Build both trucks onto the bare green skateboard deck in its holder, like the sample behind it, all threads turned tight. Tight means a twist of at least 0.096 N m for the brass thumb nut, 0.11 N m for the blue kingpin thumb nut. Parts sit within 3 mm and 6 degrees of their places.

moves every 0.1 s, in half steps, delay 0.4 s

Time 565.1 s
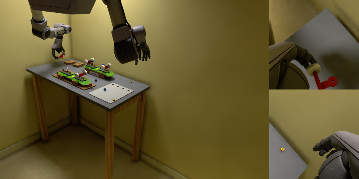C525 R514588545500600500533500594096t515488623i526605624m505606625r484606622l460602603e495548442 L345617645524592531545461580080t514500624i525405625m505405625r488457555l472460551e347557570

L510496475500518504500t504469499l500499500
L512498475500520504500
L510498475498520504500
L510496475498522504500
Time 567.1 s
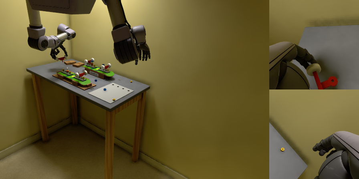C525 R514588545500600500533500594096t515488623i526605624m505606625r484606622l460602603e495548442 L358613617528596509596471507080t515500624i525405625m505405625r488457555l472459551e357569534

L514496473508544503500
L514496473508546503500
L514496473508548503500
L514496475508548501500
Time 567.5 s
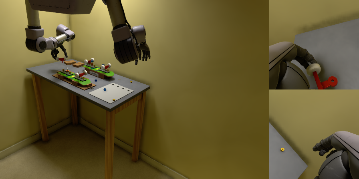C525 R514588545500600500533500594096t515488623i526605624m505606625r484606622l460602603e495548442 L360612613527596505595474482080t515500624i525405625m505405625r488457555l472459551e358569526

L514496473508548501500
L514496473508550499500
L516496473510552499500
L514496475510552499500
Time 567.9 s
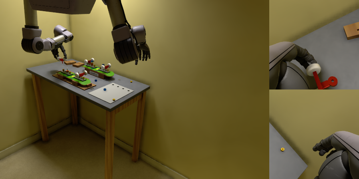C525 R514588545500600500533500594096t515488623i526605624m505606625r484606622l460602603e495548442 L363611607526597501584478450080t515500624i525405625m505405625r488457555l472459551e359568514

L514496473510554497500
L514496473510556495500
L514496473510556495500
L516498473508558493500
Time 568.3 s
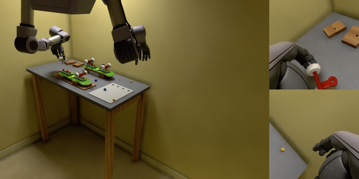C525 R514588545500600500533500594096t515488623i526605624m505606625r484606622l460602603e495548442 L366610601525597497558483420080t515500624i525405625m505405625r488457555l472459551e356565501

L516496473508560493500
L514496473507560491500
L514496473507562491500
L514496475505562490500
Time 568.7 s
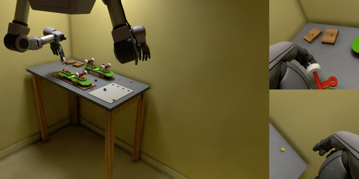C525 R514588545500600500533500594096t515488623i526605624m505606625r484606622l460602603e495548442 L369610595526596493521487403080t515500624i525405625m505405625r488457555l472459551e346561494

L516498475503564490500
L516502475503562488500
L512512479501550490500
L507520485499536492500
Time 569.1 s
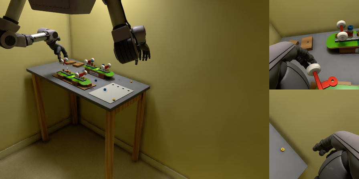C525 R514588545500600500533500594096t515488623i526605624m505606625r484606622l460602603e495548442 L372609589527595487478493403080t515500624i525405625m505405625r488457555l472459551e330556494

L504516494500520496500
hold
L500500500
hold
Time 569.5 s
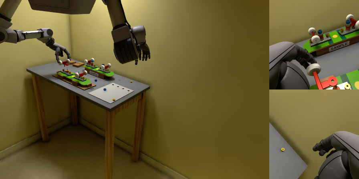C525 R514588545500600500533500594096t515488623i526605624m505606625r484606622l460602603e495548442 L375610585526594479447496415080t515500624i525405625m505405625r488457555l472459551e319552500

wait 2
L500502500
L500506500
L502508500
L502508500
L500508500
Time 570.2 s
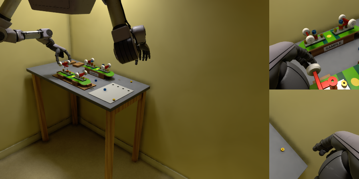C525 R514588545500600500533500594096t515488623i526605624m505606625r484606622l460602603e495548442 L375612584526594478442497419080t515500624i525405625m505405625r488457555l472459551e317552502

L500508500502500500500
L500510500
L500512498
L500498498
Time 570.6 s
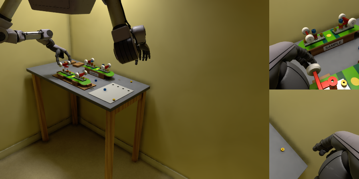C525 R514588545500600500533500594096t515488623i526605624m505606625r484606622l460602603e495548442 L375613584526594478442497419080t515500624i525405625m505405625r488457555l472459551e318553502

hold
hold
hold
hold
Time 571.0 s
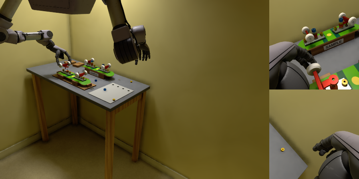C525 R514588545500600500533500594096t515488623i526605624m505606625r484606622l460602603e495548442 L375615585526594479442498419080t515500624i525405625m505405625r488457555l472459551e318553502

hold
L500494500
L502490500
L500492500
L500496500
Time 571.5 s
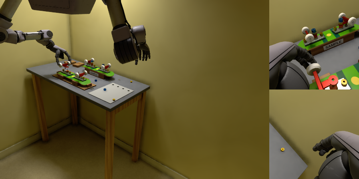C525 R514588545500600500533500594096t515488623i526605624m505606625r484606622l460602603e495548442 L375614584526594478442498419080t515500624i525405625m505405625r488457555l472459551e319553501

hold
hold
hold
hold
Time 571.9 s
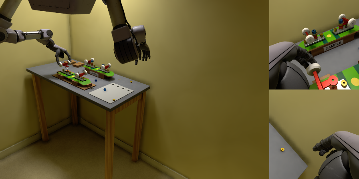C525 R514588545500600500533500594096t515488623i526605624m505606625r484606622l460602603e495548442 L375613584526594479442498419080t515500624i525405625m505405625r488457555l472459551e318552501

hold
hold
L500500502
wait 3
L500498500502500504500
L502498498507500511500
L502500498507500511500
L502502498
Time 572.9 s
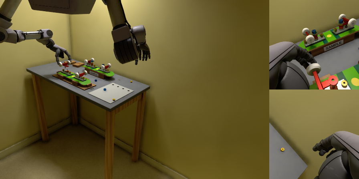C525 R514588545500600500533500594096t515488623i526605624m505606625r484606622l460602603e495548442 L375613584526594479442498419080t515500624i525405625m505405625r488457555l472459551e318552501

L498504502502500502500
L500506500
L502508500
L500508500
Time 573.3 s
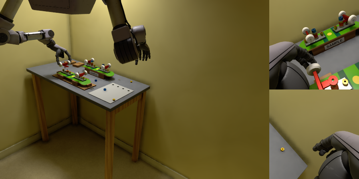C525 R514588545500600500533500594096t515488623i526605624m505606625r484606622l460602603e495548442 L375613584521596482442497419080t515500624i525405625m505405625r488457555l472459551e323554499

L500510500
L500510500
L500510500
L500510500
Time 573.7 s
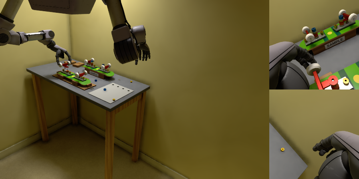C525 R514588545500600500533500594096t515488623i526605624m505606625r484606622l460602603e495548442 L375614584520596483442497419080t515500624i525405625m505405625r488457555l472459551e324554498

L500510500
L500510500
L500500500
hold
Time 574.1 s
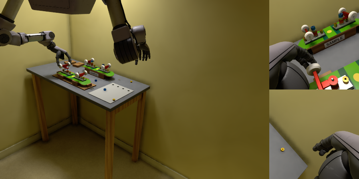C525 R514588545500600500533500594096t515488623i526605624m505606625r484606622l460602603e495548442 L375616584520596483442498419080t515500624i525405625m505405625r488457555l472459551e325555498

hold
hold
hold
hold
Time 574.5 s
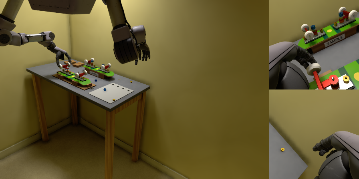C525 R514588545500600500533500594096t515488623i526605624m505606625r484606622l460602603e495548442 L375617585520596482442498419080t514500624i525405625m505405625r488457555l472459551e325555498

hold
L500502498
L500508498
L500512500
L500512500
L500510500t504470499i499517501
L500510500
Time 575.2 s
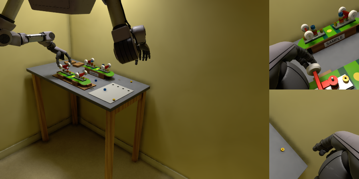C525 R514588545500600500533500594096t515488623i526605624m505606625r484606622l460602603e495548442 L375617584520596483442498419080t514500624i525405625m505405625r488457555l472459551e325555498

L500508500
hold
hold
Lt501474499i499515501m500513499
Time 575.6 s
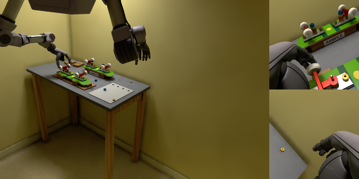C525 R514588545500600500533500594096t515488623i526605624m505606625r484606622l460602603e495548442 L375619584520596483442497419080t515500624i525405625m505405625r488457555l472459551e326556498

Lt500489501i500506501m500505500
Lt500501500i500499500m500500501
Lm500499500
Li500499500
Lt501500500m500499500
Lt500501500i500498500m500498500
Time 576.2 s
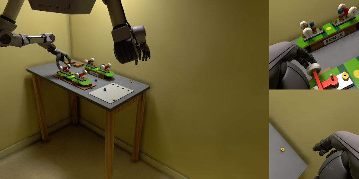C525 R514588545500600500533500594096t515488623i526605624m505606625r484606622l460602603e495548442 L375620584520596483442498419082t515501624i525404625m505405625r488457555l472459551e327556498

Lt500506500i500495500m500494500r500501502l500501502
Lt500509499i501493499m500492500r500502506l501502505
Lt500508499i501494499m500493500r500502508l501503506
Lt500504499r500502506l500502505
Lr500501504l500500503
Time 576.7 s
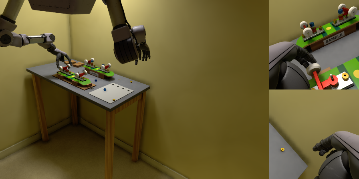C525 R514588545500600500533500594096t515488623i526605624m505606625r484606622l460602603e495548442 L375620584520596482442497419090t515505624i525400625m505400625r488457556l472460551e327556498

L500498500r500500503l500500502
L500476500
L500452500l500500501
L500456500
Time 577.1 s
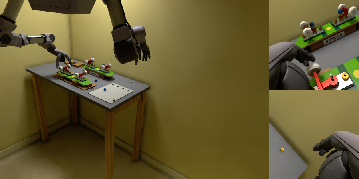C525 R514588545500600500533500594096t515488623i526605624m505606625r484606622l460602603e495548442 L375620584520596482442497419096t515513623i526394624m505394625r489460564l473463557e327556498

L500478500
hold
L500500500
hold
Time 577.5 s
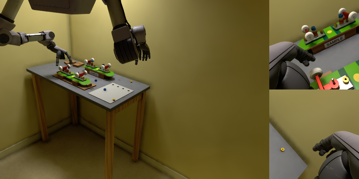C525 R514588545500600500533500594096t515488623i526605624m505606625r484606622l460602603e495548442 L375614584520596483442498419096t515513623i526394624m505394625r489460566l473462559e324555498

Lm500504500
Li500501500m500521497
Lm500548481
Lm500553458
Lm500535456
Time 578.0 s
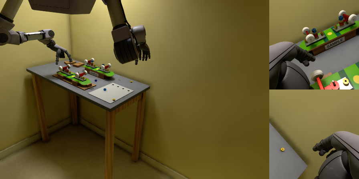C525 R514588545500600500533500594096t515488623i526605624m505606625r484606622l460602603e495548442 L375613584520596483442497419096t515513623i526394624m505394625r489460566l473462559e323554498

hold
hold
Lm500501496
L500500502t500499500i500505501
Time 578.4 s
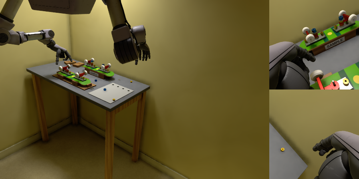C525 R514588545500600500533500594096t515488623i526605624m505606625r484606622l460602603e495548442 L375613584520596482442497419075t515513623i526395624m505451593r489460566l473462559e323554498

L506500520500494502500t500495501i499509501
L512498547502486504500t500492501i499511501
L522496575504478506500t500490501i499511500
L526496596507470510500t499490501i499510495
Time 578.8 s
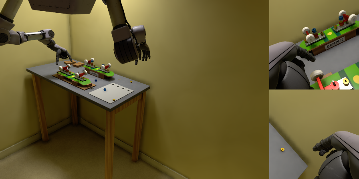C525 R514588545500600500533500594096t515488623i526605624m505606625r484606622l460602603e495548442 L375613584520596483442497419072t515513623i526395624m505456575r489460566l473462559e323554498

L528496604507468510500t499490497i499510490
L530494608507468511500t500490492i500509487
L528494602505470512500t500490488i499509490
L525496586503474510500t500490487i499509494
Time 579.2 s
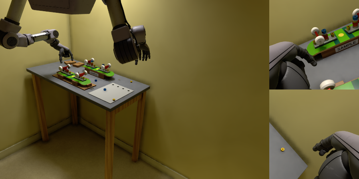C525 R514588545500600500533500594096t515488623i526605624m505606625r484606622l460602603e494548442 L379612598519597488454498411052t515501624i524412624m505457574r489460566l473462559e336562505

L514498557502482506500t500490492i499510498
Lt500490496i499505499
Lt500490499i499505500
Lt501496499i500502499
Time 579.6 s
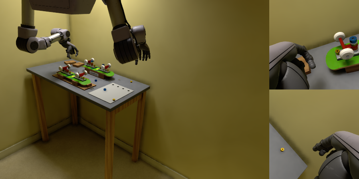C525 R514588545500600500533500594096t515488623i526605624m505606625r484606622l460602603e494548442 L384611616515599494472498404033t515488614i524424611m505457574r489460566l473462559e351568516

Lt500503500i500501500
L500500500t500501500i500501500
Lt500497500
Lt500497500
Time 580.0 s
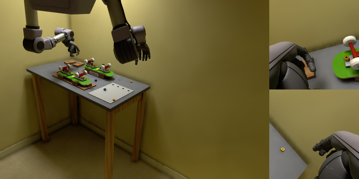C525 R514588545500600500533500594096t515488623i526605624m505606625r484606622l460602603e494548442 L385611622513599495477498403017t515476609i523432609m505457574r489460566l473462559e358569521

Lt501494498i500507498m500500498r500500499l500500499 B500499500
Lt500499500i500500501m500499500r500501500l500500501 B499495500
Li500498501m500500501r500500501l500500501 B496487500
Lm500500501r500500501 B494478500
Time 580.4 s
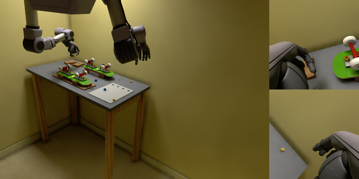C525 R514588545500600500533500594096t515488623i526605624m505606625r484606622l460602603e495548442 L385611622513599495477498403016t516475608i523433609m505457574r489460566l473462559e358569521

B491470500
B489462500
B487455500
B486448500
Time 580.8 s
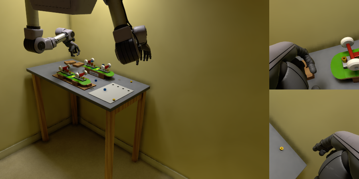C525 R517588543500600500533500594096t515488623i526605624m505606625r484606622l460602603e498548439 L388611619513599495477498403014t516474608i523434610m505456574r489460566l473462560e361569518

B484443499
B483438499
B481433500
B481431500
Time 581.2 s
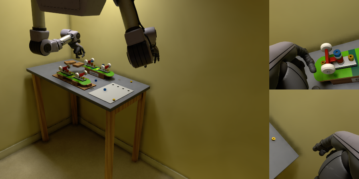C525 R530588534500600500533500594096t515488623i526605624m505606625r484606622l460602603e509548432 L401611610513599495477498403014t516474608i523433610m505456574r489460566l473462560e372569511

B480429500
B480427499
B480428500
B480427500
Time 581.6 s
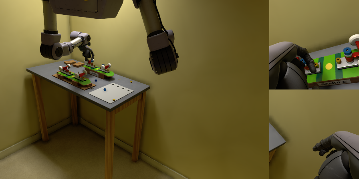C525 R555588516500600500533500594096t515488623i526605624m505606625r484606622l460602603e536548413 L426611593513599495477498403014t516474608i523433610m505456574r489460566l473462560e399569492

B480429500
B481433499
B483439499
B484442500
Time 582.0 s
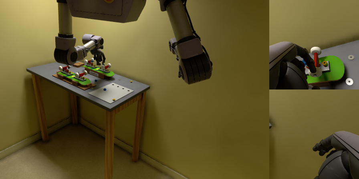C525 R577588501500600500533500594096t515488623i526605624m505606625r484606622l460602603e555548400 L448611577513599495477498403014t516474608i523433610m505456574r489460566l473462560e418569479

B485448500
B487455500
B489461500
B492469500
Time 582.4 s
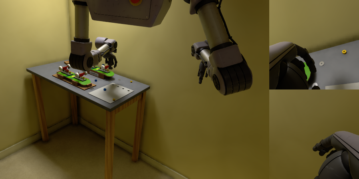C525 R603588483500600500533500594096t515488623i526605624m505606625r484606622l460602603e583548379 L474611559513599495477498403014t516474608i523433610m505456574r489460566l473462560e447569459

B494477500
B496485500
hold
hold
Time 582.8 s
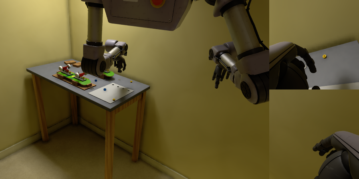C525 R616588474500600500533500594096t515488623i526605624m505606625r484606622l460602603e595548371 L487611550513599495477498403014t516474608i523433610m505456574r489460566l473462560e458569451

hold
hold
hold
hold
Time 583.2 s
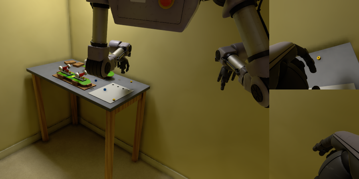C525 R620588471500600500533500594096t515488623i526605624m505606625r484606622l460602603e601548367 L492611547513599495477498403014t516474608i523433610m505456574r489460566l473462560e464569447

L508512521500494502500
L516526543502488504500
L524538568503480508500
L527546580503476510500
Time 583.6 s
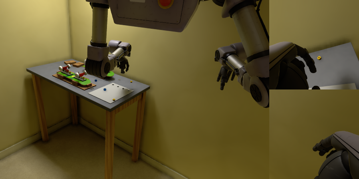C525 R620588471500600500533500594096t515488623i526605624m505606625r484606622l460602603e600548368 L491611548513599495477498403014t516474608i523433610m505456574r489460566l473462560e464569447

L529550590503474510500
L529552588503474510500
L529552586503474510500
L531548586503474510500
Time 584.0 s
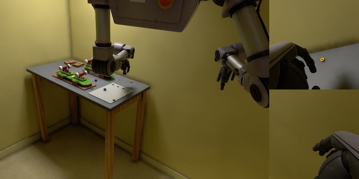C525 R620588471500600500533500594096t515488623i526605624m505606625r484606622l460602603e600548367 L495618560509600497489499401014t516474608i523433610m505456574r489460566l473462560e473569457

L526542576501478510500
L519530555500484506500
L510518529500490504500
L503506510502496502500
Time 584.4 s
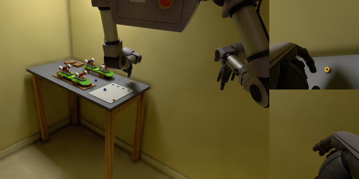C525 R620588471500600500533500594096t515488623i526605624m505606625r484606622l460602603e600548367 L500628575504600499505499400014t516474608i523433610m505456574r489460566l473462560e481567470

hold
L500502498
hold
hold
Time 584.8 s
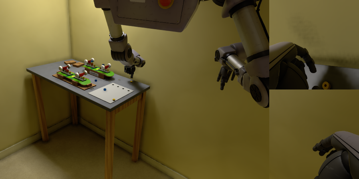C525 R620588471500600500533500594096t515488623i526605624m505606625r484606622l460602603e600548367 L503633585500600500515500401014t516474608i523433610m505456574r489460566l473462560e487561486

L500520500
L500540500
L500546500
L500538502
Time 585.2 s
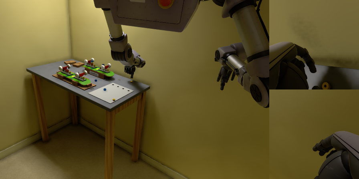C525 R620588471500600500533500594096t515488623i526605624m505606625r484606622l460602603e600548367 L503633585500600500515500401014t516474608i523433610m505456574r489460566l473462560e487561486

L498532502
L498524500
L500514500
hold
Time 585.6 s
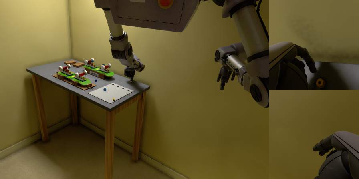C525 R620588471500600500533500594096t515488623i526605624m505606625r484606622l460602603e600548367 L504640585500600500515500401014t516474608i523433610m505456574r489460566l473462560e487559489

hold
hold
Lt500498500i500502500
Lt500494500i500505500
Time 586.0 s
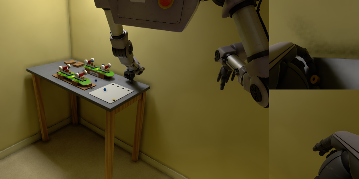C525 R620588471500600500533500594096t515488623i526605624m505606625r484606622l460602603e600548367 L504645585500600500515500401014t516474608i523433610m505456574r489460566l473462560e488557492

Lt500495500i500505500
Li500505500
Li500505500
Lt500499500i500505500
Lt500502500i500501500
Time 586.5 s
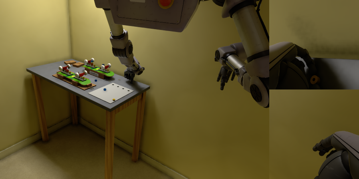C525 R620588471500600500533500594096t515488623i526605624m505606625r484606622l460602603e600548367 L504644585500600500515500401009t516470608i522437610m505456574r489460566l473462560e488557493

Lt500499498i500502498m500500499r500500499l500500499
Lt501495498i500504497m500500497r500500497l500500497
Lt501493498i500505497
Lt501495498m500500497r500500497l500500497
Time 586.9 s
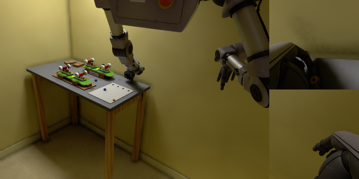C525 R620588471500600500533500594096t515488623i526605624m505606625r484606622l460602603e601548367 L503644585500600500515500401005t515469609i522442610m505456574r489460566l473462560e488557493

Lt501494498i500506498m500500497r500500497
Lm500500497r500500497l500500498
Lm500500497r500500497l500500498
Lt501494498i499506497m500500497r500499497l500500498
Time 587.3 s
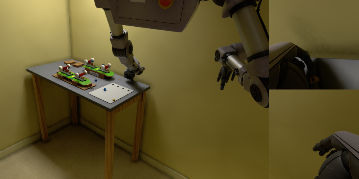C525 R620588471500600500533500594096t515488623i526605624m505606625r484606622l460602603e601548367 L503644585500600500515500401004t515468608i522442609m505456572r489460564l473462557e488557493

L498496500
L498472500m500500497r500499497l500499498
L490448497500502500500
L459440489500510500500
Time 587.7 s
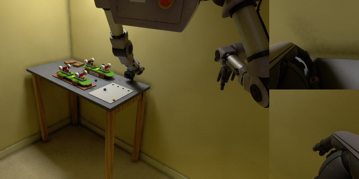C525 R620588471500600500533500594096t515488623i526605624m505606625r484606622l460602603e601548367 L504644585500600500515500401003t515468608i522443610m505456568r489460560l473462555e488557493

L420448480500518500500t502494498m500499498r500499499l500499499
L396458474502522500500
L393462473502524500500
L391464473502526500500t502495498r500499500l500499499
